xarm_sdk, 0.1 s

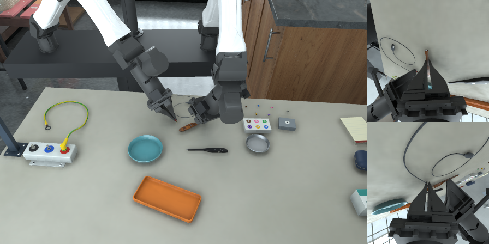R 378 167 15, 44 52 -73, -30 85 43, 3. L 392 260 15, -12 -48 -87, 77 50 -38, 5. Camera 1019 180 649, -70 2 -72, 2 100 0
right.set_servo_cartesian([377.5, 167.5, 15.0, 149.6, 32.0, -178.0])
right.set_gripper_position(29)
left.set_servo_cartesian([391.5, 260.4, 14.5, -156.4, 18.1, 130.8])
left.set_gripper_position(58)

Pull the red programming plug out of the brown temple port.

right.set_servo_cartesian([375.2, 165.3, 20.1, 149.6, 32.0, -178.0])
right.set_gripper_position(0)
left.set_servo_cartesian([391.3, 260.3, 14.6, -157.5, 18.6, 130.8])
left.set_gripper_position(0)
